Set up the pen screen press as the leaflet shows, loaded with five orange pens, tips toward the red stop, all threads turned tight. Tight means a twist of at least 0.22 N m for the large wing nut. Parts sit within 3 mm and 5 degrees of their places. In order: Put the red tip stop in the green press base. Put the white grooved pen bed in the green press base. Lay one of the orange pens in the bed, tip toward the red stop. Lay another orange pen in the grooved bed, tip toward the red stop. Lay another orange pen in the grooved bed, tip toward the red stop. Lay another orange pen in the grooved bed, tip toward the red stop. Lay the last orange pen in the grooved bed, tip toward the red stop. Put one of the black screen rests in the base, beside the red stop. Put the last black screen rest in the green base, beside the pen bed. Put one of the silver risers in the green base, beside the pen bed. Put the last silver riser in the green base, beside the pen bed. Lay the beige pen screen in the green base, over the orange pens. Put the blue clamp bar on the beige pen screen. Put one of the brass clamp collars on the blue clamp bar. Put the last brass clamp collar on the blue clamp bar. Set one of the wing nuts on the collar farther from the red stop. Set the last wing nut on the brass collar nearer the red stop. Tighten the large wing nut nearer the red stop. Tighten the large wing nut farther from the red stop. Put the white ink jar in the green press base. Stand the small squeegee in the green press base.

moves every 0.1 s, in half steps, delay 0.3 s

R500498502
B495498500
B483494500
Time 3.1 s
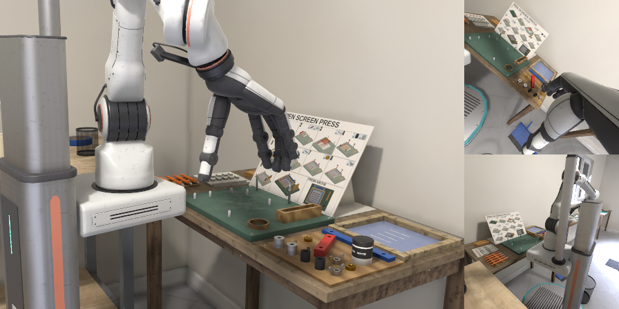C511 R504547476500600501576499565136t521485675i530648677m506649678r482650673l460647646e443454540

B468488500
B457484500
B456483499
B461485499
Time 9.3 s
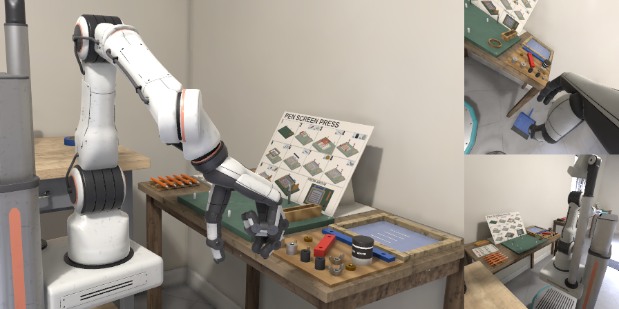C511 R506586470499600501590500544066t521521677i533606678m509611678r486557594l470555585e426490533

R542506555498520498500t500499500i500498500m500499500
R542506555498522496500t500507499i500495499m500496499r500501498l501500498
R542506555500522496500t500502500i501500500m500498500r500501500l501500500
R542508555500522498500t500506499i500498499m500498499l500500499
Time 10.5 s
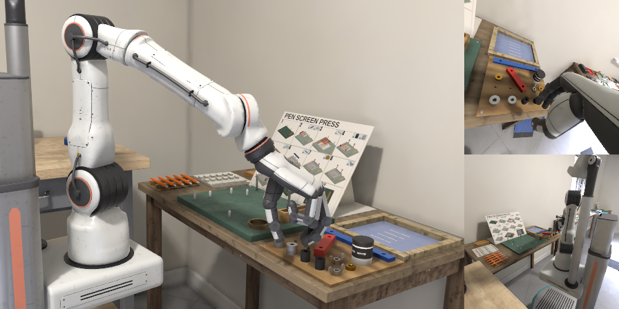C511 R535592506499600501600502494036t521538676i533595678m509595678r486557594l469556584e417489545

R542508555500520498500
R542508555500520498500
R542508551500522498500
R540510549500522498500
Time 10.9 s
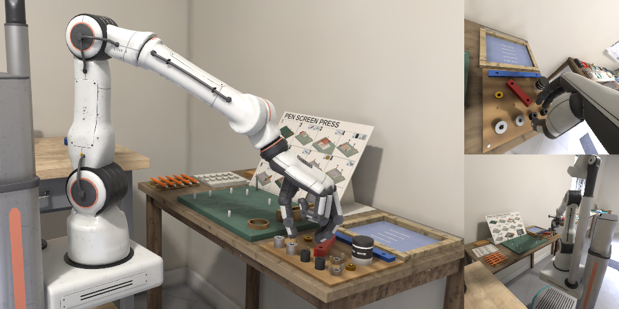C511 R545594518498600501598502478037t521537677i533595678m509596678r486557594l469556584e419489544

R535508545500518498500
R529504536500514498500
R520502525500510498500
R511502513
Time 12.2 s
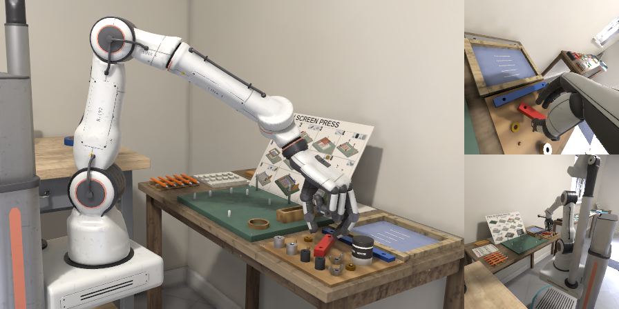C511 R558598533500600500590500457037t521537677i533595678m509596678r486557594l469556584e432490544

R498510500
R500502500
hold
hold
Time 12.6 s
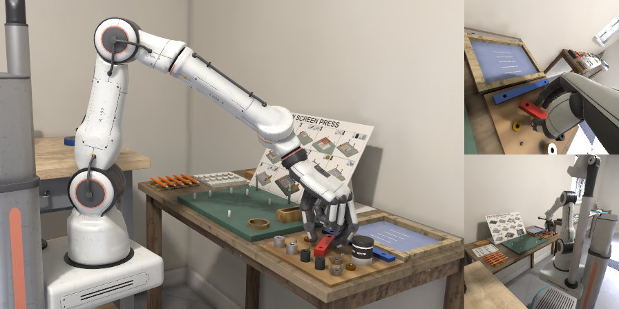C511 R558603532500600501590501457037t521537677i533595678m509596678r486557594l469556584e435491543

Rt500503500i500497500m500498500
Rt500506500i500495500m500495500
Ri500495500
Rt500505500i500495500m500495500
Rt500504500i500495500m500495500
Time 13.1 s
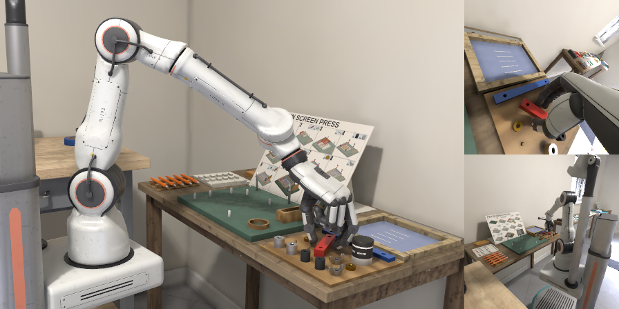C511 R558604532500600501590500457037t521537677i533595678m509596678r486557594l469556584e435491543

Rt500504500i500495500m500495500
Rt500504500i500499500m500495500
Rt500502499i500498499m500499499
Rt501508497i499496498m500498498r500500497l501500498
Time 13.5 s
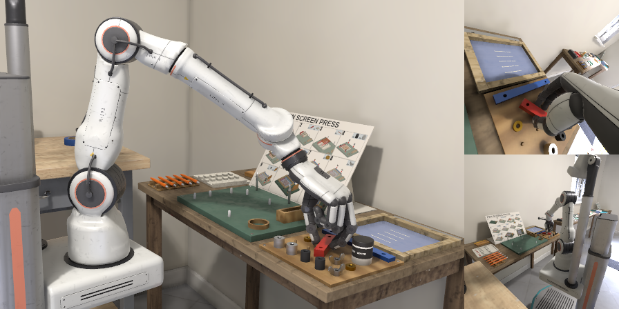C511 R558604532500600501590500457023t522544677i533588678m508589678r486557594l469556584e435491543

Rt501513496i499493498m500495497r500500496l501501496
Rt501515496i499493498m500494498r500500496
R498498500i499492498r500500496l501501496
Rm500494498r500500496l501501497
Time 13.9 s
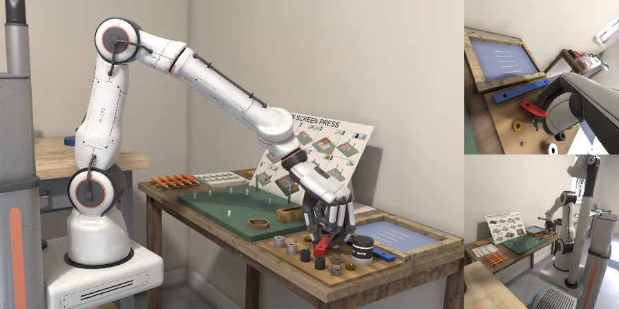C511 R558604532500600501590500457021t521545677i534587678m509587678r486557593l469556584e435491543

Rr500500496l501501497
Rr500501496l500501497
hold
Rr499501496l500501497
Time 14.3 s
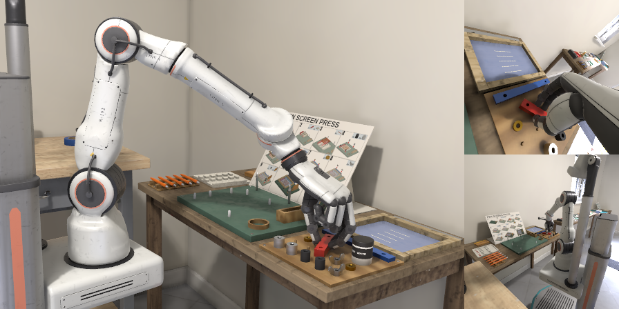C511 R558604532500600501590500457019t521546676i534586678m509587678r486557588l470557579e435491543

hold
Rr499501496l500501497
hold
hold
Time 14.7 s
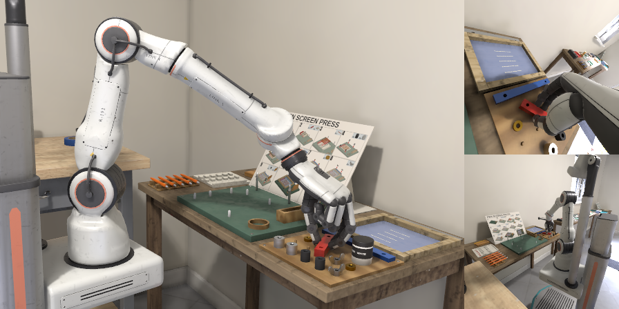C511 R558604532500600501590500457019t521546676i534586678m509587678r486558584l470558576e435491543

R498482502r500502499l500500499
R498468502500498498500
R496458504500488498500
R495460508500476502500
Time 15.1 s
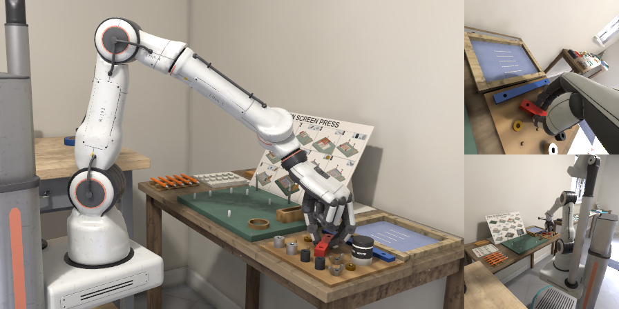C511 R558604532500600501590500457019t521546676i534586678m509587678r486559580l469559573e435491543

R493464515502468502500
R489472519502464500500
R484478523502462500500
R482482527502462500500
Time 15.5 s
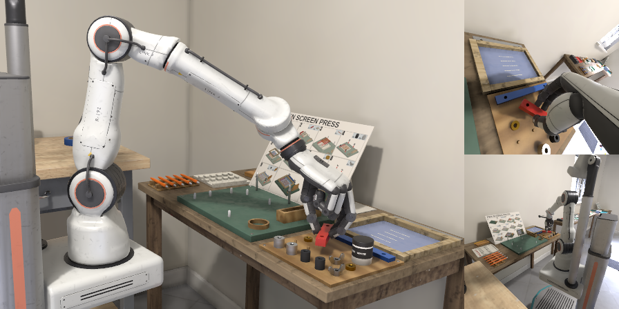C511 R557596534500600500594500465019t521546676i534586678m509587678r486560580l469559572e430490543

R482486531502464500500
R479488536502462500500
R477492538502462500500
R475492538502462502500
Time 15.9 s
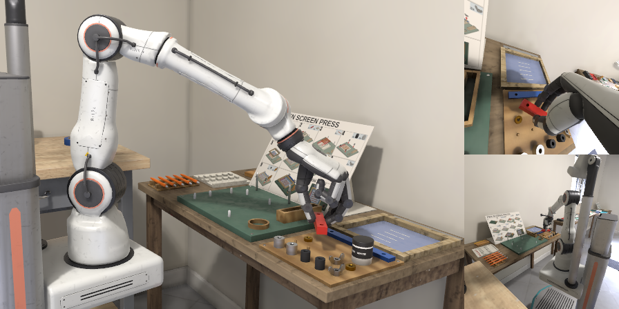C511 R555591539500600501600500493019t521546676i534586678m509587678r486560580l469559572e425489543

R475492540502464502500
R473494544502462502500
R471496544502462502500t503514496m499493497r500501499
R471496546504464502500
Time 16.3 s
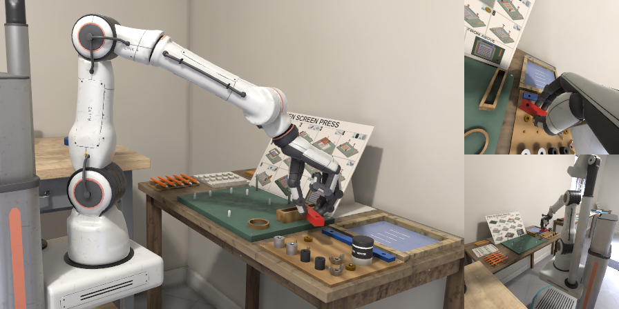C511 R550589547500600500598500521019t521546676i534586678m509587678r486560580l469559572e422489544

R468496551504462502500
R468498553502462502500
R466498553502462502500
R466500555502462502500
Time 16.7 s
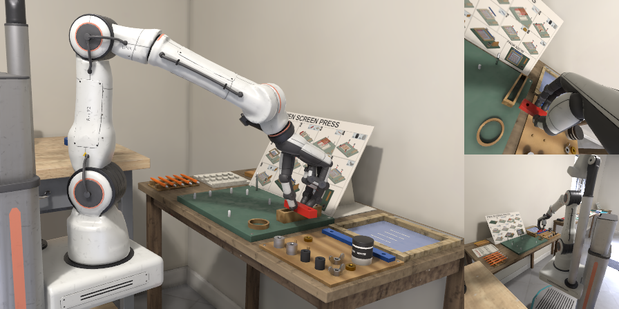C511 R544588556500600501588500547019t522546676i534586678m509586677r486561579l469559572e421489544

R464500555502464502500
R462500559502464502500
R462500559502462502500
R462500559502462504500
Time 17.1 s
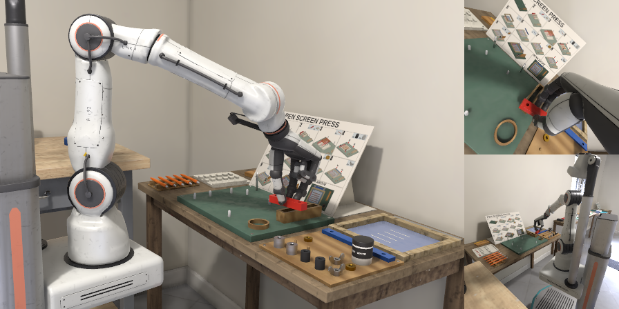C511 R538587566500600501573500568019t522546676i534586678m508586677r486561579l469559572e420489544

R460502561502464504500
R459502563500462502500
R457504563500462502500
R457504565502464504500
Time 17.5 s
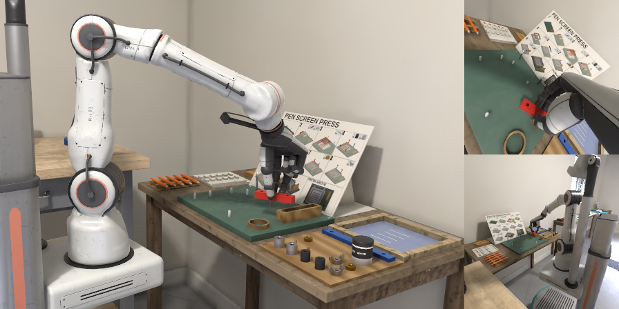C511 R530587581499600501549500587019t522546676i534586678m508586677r486561579l469559572e421489544

R457504565502464504500t501514496m500494498
R455504568502462502500
R455504568502464502500
R455504570502464502500
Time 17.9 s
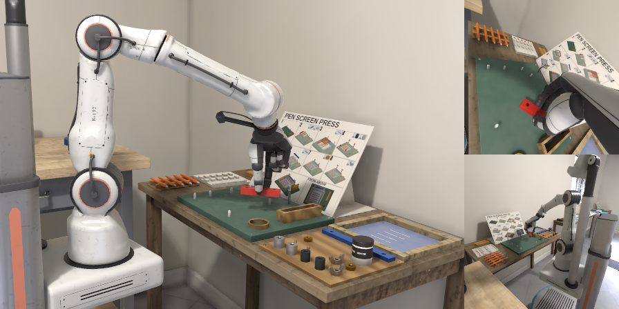C511 R522588593499600500525500597019t522546676i534586678m508586677r486561579l469559572e423489545

R453506572500462502500
R451508572500462502500
R451508572502464504500
R450508576502464504500
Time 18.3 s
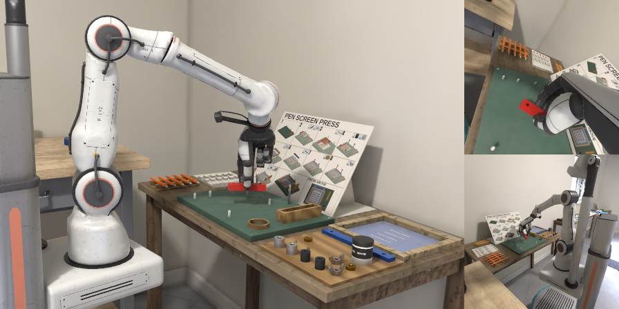C511 R511588610499600500494500600019t522546676i534586678m509587678r486561579l469559572e427490546

R451512574500464502500
R453514570500466502500
R464516553502474502500
R478514532502484502500
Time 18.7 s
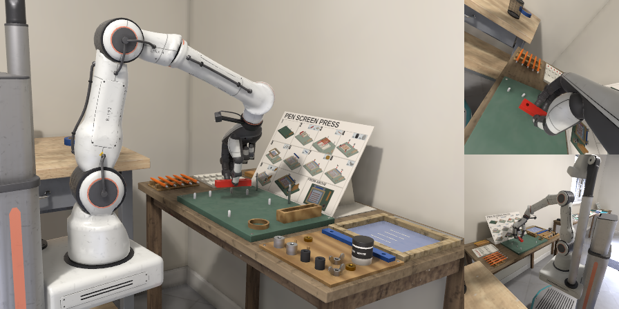C511 R502590624498600499470500595019t522546676i534586678m509587678r486561579l469559572e433491551

R489508511
hold
hold
hold
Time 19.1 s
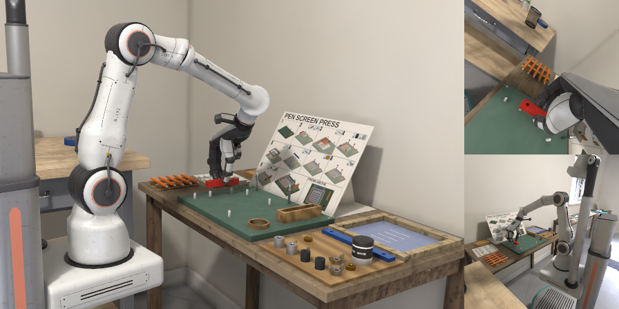C511 R493593638498600498448501585019t522546676i534586678m509587678r486561579l469559572e438492557

hold
hold
R500506494502498498500
R499514490504498498500
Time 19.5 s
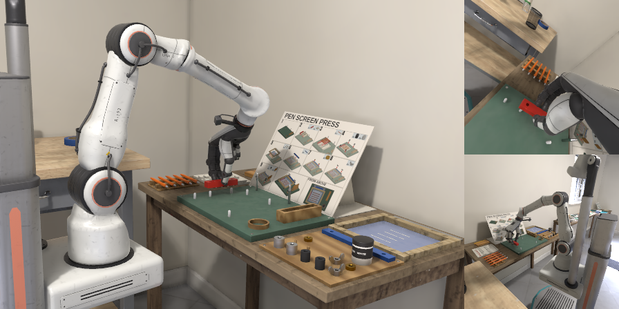C511 R493594638498600499448500585019t522546676i534586678m509587678r486561579l469559572e438492557

R497516492
R498514496
R500518498500500498500
R500522498
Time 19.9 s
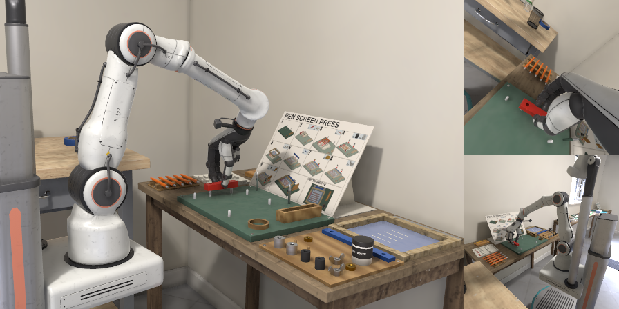C511 R493596637499600500447499585019t522546676i534586678m509587678r486561579l469559572e438492557

R498516498
R500508498
hold
hold
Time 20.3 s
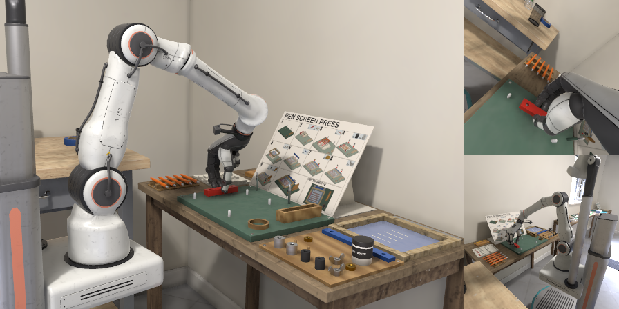C511 R493600637499600500447499585019t522546676i534586678m509587678r486561579l469559572e439493558

Rt501510497i499494498m500495498
Rt500503499i500498499m500498499
Rt500499500i500501500m500501500
Rt500499500i500502500m500502500
Rt500499500i500502500m500502500
Rt500498500i500503500m500503500
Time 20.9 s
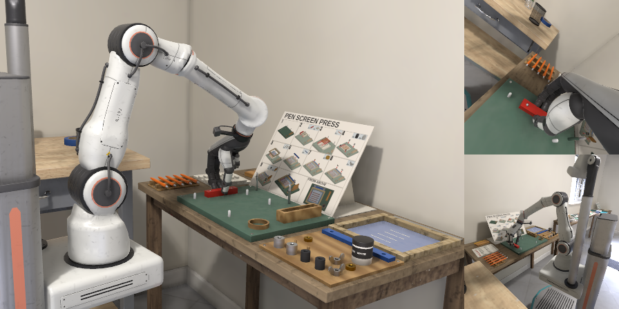C511 R493601637499600500447499585021t522545676i534587678m509587678r486561579l469559572e439493558

Rt500495500i500505500m500505500r500499502l500499502
Ri500505500
Rt500497500r500497509l501497507
Rr500498506l501499504
Rr500496506l501498508
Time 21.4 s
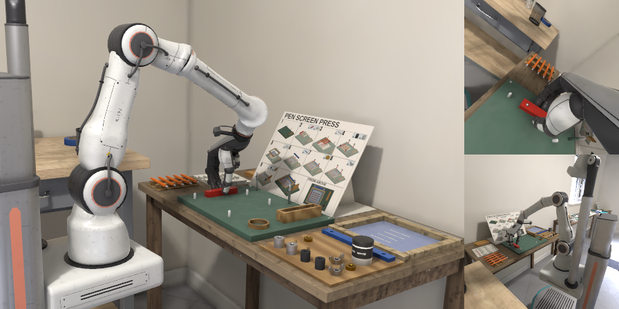C511 R493601637499600500447499585029t521541676i534591678m509592678r486560580l468559573e439493558

R498486500r500498505
R498474500l501499506
R500474498r500500503
R500482498r500501502
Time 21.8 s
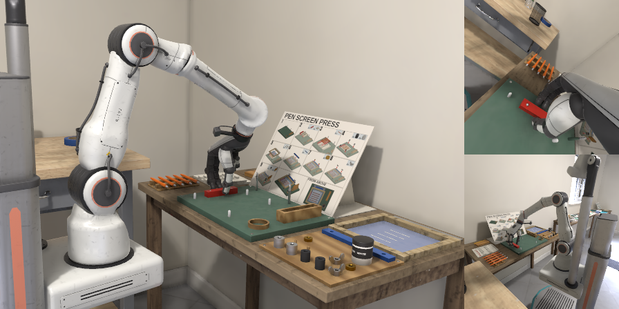C511 R493601637499600500447499585033t521539676i534594678m509593678r486557588l469556580e439493558

R500490498r500501502
hold
hold
hold
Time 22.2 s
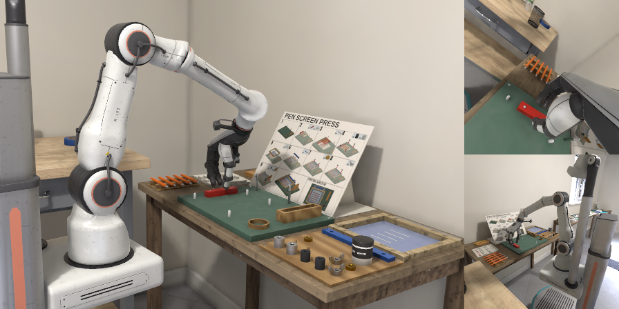C511 R493596637500600501447499585033t521539676i534594678m509593678r486556592l470556584e438492557

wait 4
Rt500499501i500503501m500499500
Rt499487503i498516504m499490495
Rt500468503i495530503m498471466
Rt500459500i490544498m499469442
Rt501460496i493534496m500483446
Rt501474495i493523495m502499465
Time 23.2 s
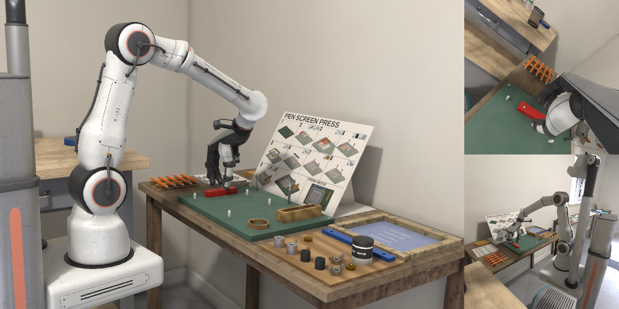C511 R493596637499600500447499585042t521532678i533604681m508587674r486557593l470556585e438492557

Ri496510497m501500484
Rt500495499m501499492
Rm500499496
hold
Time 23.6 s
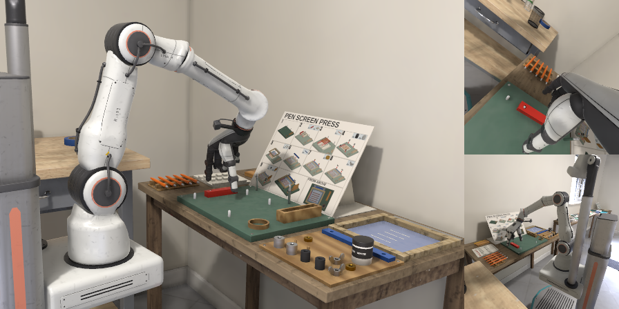C511 R493596637499600500447499585096t522487676i523645677m508563611r486557593l470556585e438492557

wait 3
R500496498t500505501i500488502
R500492498t500510501i500483502
R500488498t500512501i500483501r500500501
R498484502t500513500i500488500
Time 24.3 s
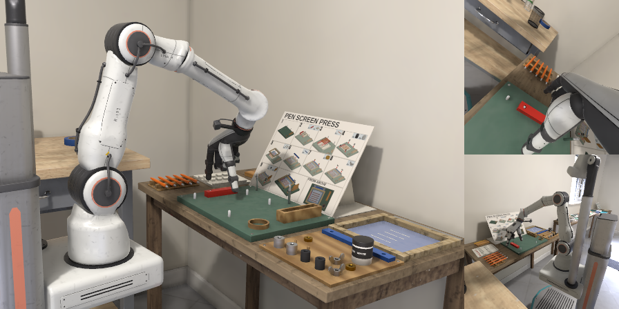C511 R493596637499600500447499585100t521484675i521648676m509562605r486557593l470556585e438492557

R499484510t500513500i500488500
R499484520t500513500i500487500
R500488528t500513500i500488499
R499490534t500512500i500488491
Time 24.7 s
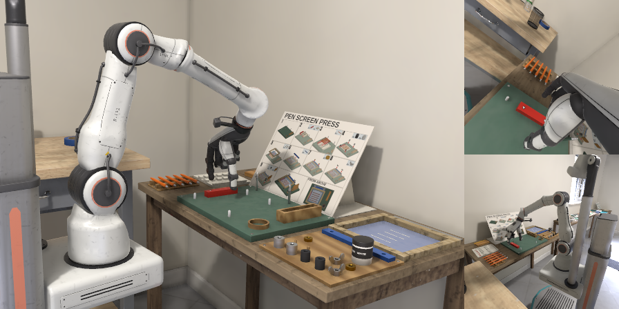C511 R493594637500600500447499585076t522497677i522628678m509562605r486557594l470556585e437492556

R497492540t500511500i501488484
R495492542502502500500t500510495i502488481
R495494542t500510487i502490487
R497496542t501509482i502491494
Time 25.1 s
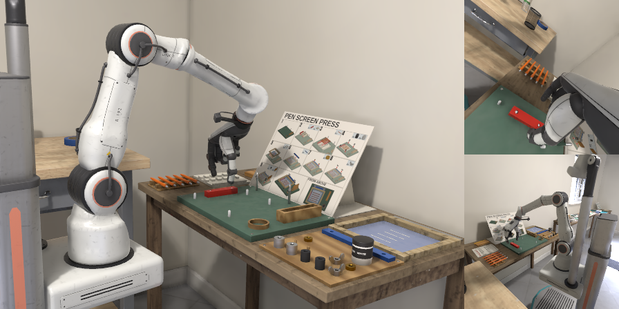C511 R493592643499600500447500585052t522514677i522612676m509562605r486557594l470556585e438493559

R497498542502502500500t500504489i500498499
R495498544t501506490i500496500
R495498542t502510494
R495500542t499501501i500498500r500500499
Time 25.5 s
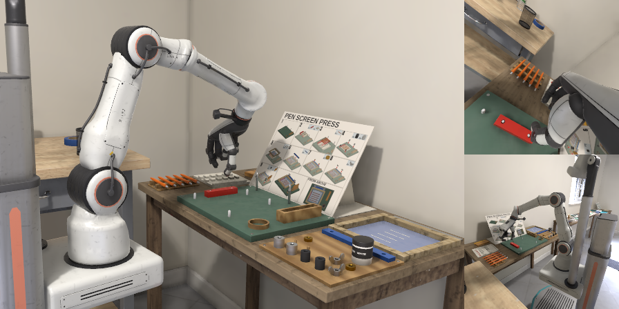C511 R492591653499600500448500585031t522528665i524597656m509562605r486557594l470556585e441494563

R497500542504502500500t500502500i501496498m500500497r500500497l500500498
R497500542t500500499i500499500m500500501r499500500l501500500
R497502540m500500501r500500501
R497502542502502500500t501501498l500500501
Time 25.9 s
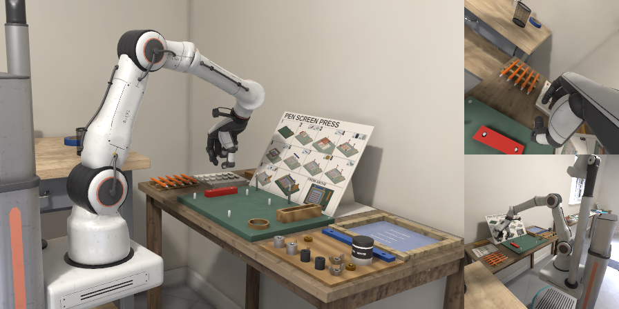C511 R492591661499600500448499586021t524535655i524594657m509562605r486557594l470556585e444496568

R497504542t501502499i500499500
R499504540502502500500t501505498i501496498m500500498r500500498l500500498
R499506540504502500500t500503500i500500499m500501500r499500500l501500500
R501506540504502500500i500501500
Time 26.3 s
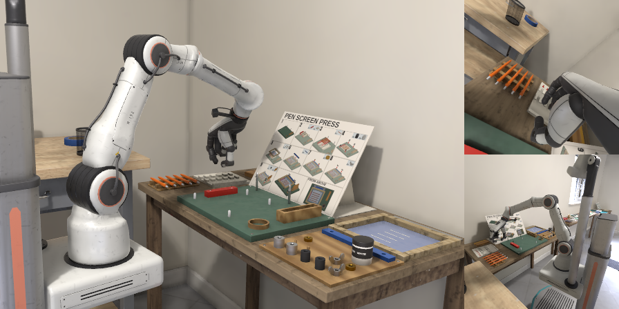C511 R491592671499600501449499586020t523536655i524593657m509561605r486557594l470556584e446499573

R501506540504502500500r500500501l500500501
R503510540502504500500m500500501
R505512540502504500500
R507514538
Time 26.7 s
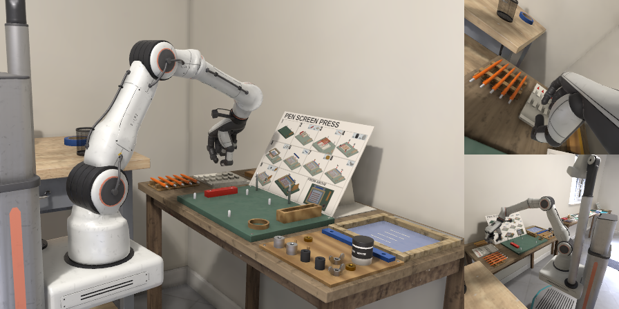C511 R491593682498600502451498587017t524539654i525593656m509562605r486557593l470556584e449502579

R511518533504502500500
R512522529504504500500
R513524519504504500500
R511524513
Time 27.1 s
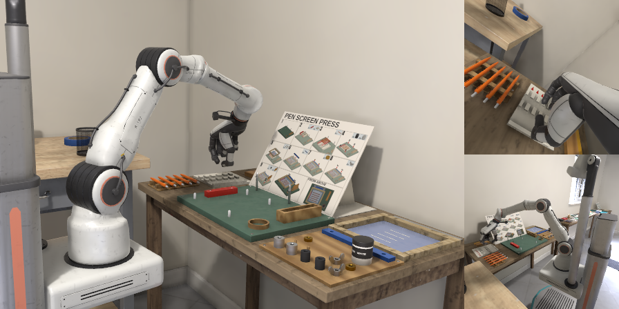C511 R492596690498600502452498588017t524539655i525593656m509562605r486557594l470556585e452507585

R506522506504502500500
R502518500
R502512496
R502506498
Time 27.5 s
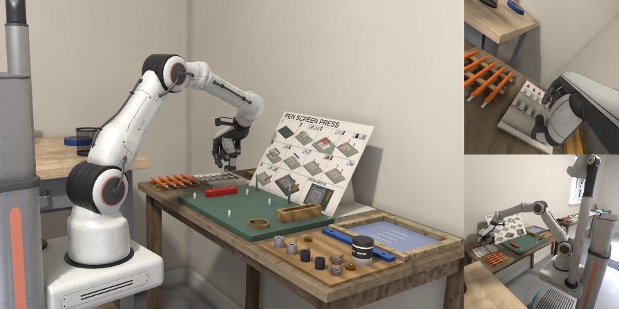C511 R495601696498600503454496589017t524539655i525593656m509562605r486557594l470556585e455511589

hold
R500498498
hold
hold
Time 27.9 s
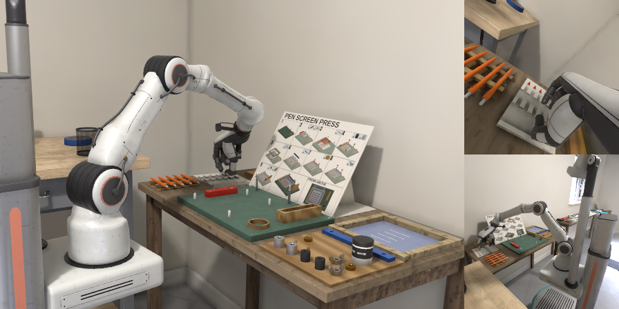C511 R495605697498600504455495589017t524539655i525593656m509562605r486557594l470556585e455511590

hold
hold
hold
R500496496
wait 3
R498506498
R498514498498502500500
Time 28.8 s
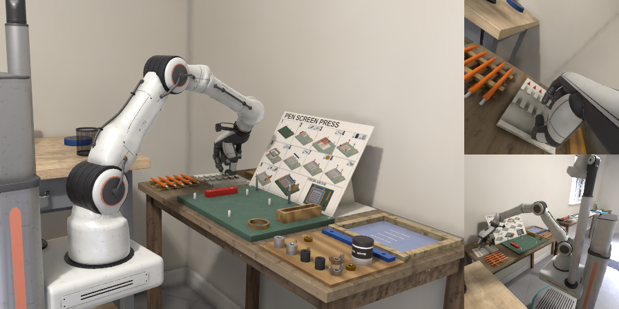C511 R495605697498600505455495589017t524539655i525593656m509562605r486557594l470556585e455511589

R498516498
R500512498500500500500
R500508498
R500506498
hold
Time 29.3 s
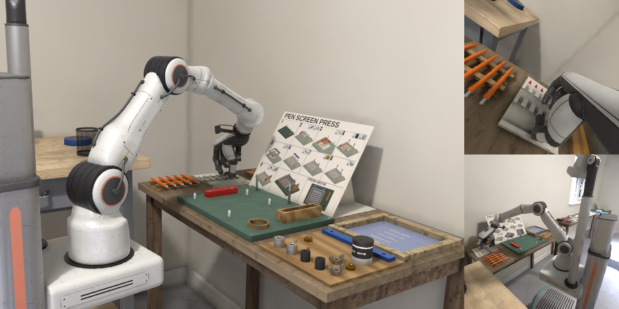C511 R495608697498600503456496590017t524539655i525593656m509562605r486557594l470556585e456512590

hold
Rt500503500i500498500
Rt500505500i500495500
hold
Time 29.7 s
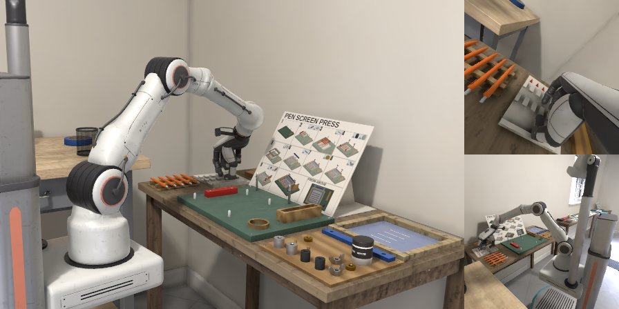C511 R495609697498600504455496589017t524539655i525593656m509562605r486557594l470556585e456512591

Rt500503500i500495500
Rt500502500i500495500
Ri500495500
Rt500502500i500495500
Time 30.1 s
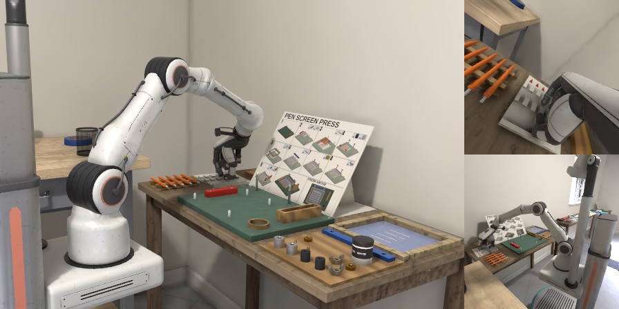C511 R495609697498600504455496589011t524543655i525590656m509562605r486557594l470556585e456512591

Rt500503500i501495500
Rt501500500i500499500
Rt501504498i501494497m500500498r500500499l501500499
Rt501510495i502489494m500499495r500500496l501500496
Rt502515493i503485492
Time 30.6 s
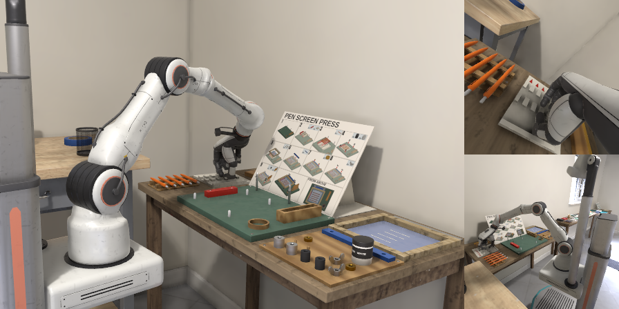C511 R495609697498600504455496589006t524546655i525585658m509562605r486557594l470556585e456512591

Rm500500495r500500496l501501496
Rt501516493i503484492m500500495r500500496l501501496
Rr500500496
Rm500500496r500501496l500501497
Ri502484491m500500496r500501496l500501497
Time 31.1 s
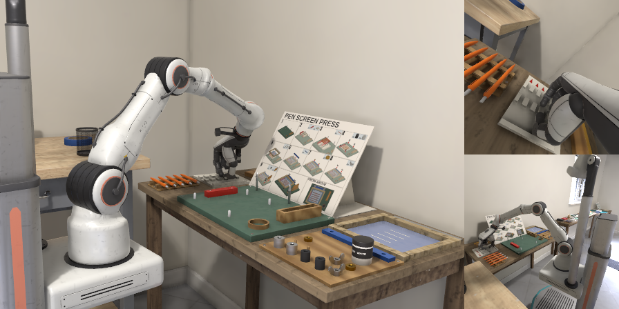C511 R495609697498600504455496589006t525546655i526585657m509561600r486557590l470556581e456512591

R500498496
R500492496m500501496r499501496l500501497
R500484498
R500472498
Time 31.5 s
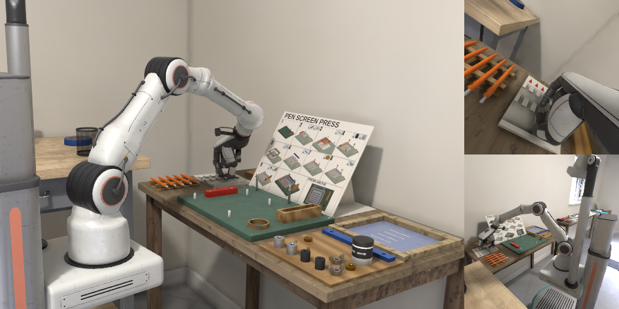C511 R495609697498600504455496589006t524546655i526584657m509561595r486557585l470557576e456512591

R493460492m500502498r500502498l500501498
R474444478
R455434459500498502500
R447442436500496502500r499502499
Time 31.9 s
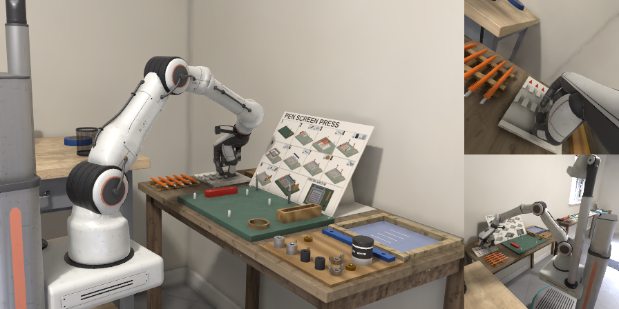C511 R495608697498600504455496589006t524546655i525584658m509562591r486558581l469558574e455511590

R452458415498496502500
R468472398498496502500
R490480390498496502500
R512490387
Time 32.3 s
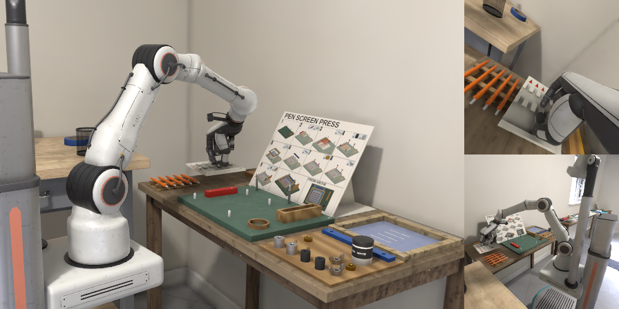C511 R487595689498600504454495589007t524546655i525584658m509564589r486560579l469559572e448503581

R526494388496496502500
R536500391
R542502395496496502500
R547504398
